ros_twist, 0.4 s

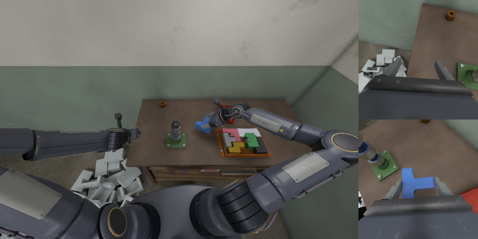R 491 -251 99, 40 49 -77, 77 -64 0, 84. L 472 178 117, 64 -4 -77, -5 -100 0, 90. Camera 48 -14 700, 62 -10 -77, -17 -99 0

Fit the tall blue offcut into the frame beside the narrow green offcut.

right_twist: {linear: {x: -0.163, y: -0.158, z: 0.006}, angular: {x: 0.00, y: -0.01, z: 0.21}}
right_gripper: {position: 0.083}
left_twist: {linear: {x: 0.000, y: 0.000, z: 0.000}, angular: {x: 0.00, y: 0.00, z: 0.00}}
left_gripper: {position: 0.090}
